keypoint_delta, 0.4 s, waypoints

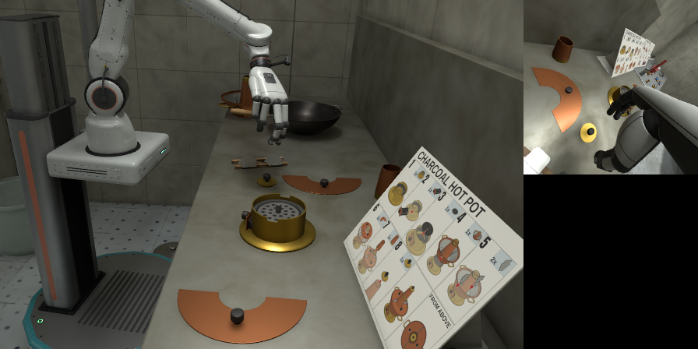R 35 426 1266, -13 99 -1, 41 5 -91, 86, tips 21 13 176, 34 120 178, 9 120 178, -14 57 93, -31 55 85. Base. Camera 593, 2 41 91, 100 -4 0

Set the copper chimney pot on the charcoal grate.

R492487656452490465522504518t500500500i500500500m500500500r500500499l500500500 B500500500
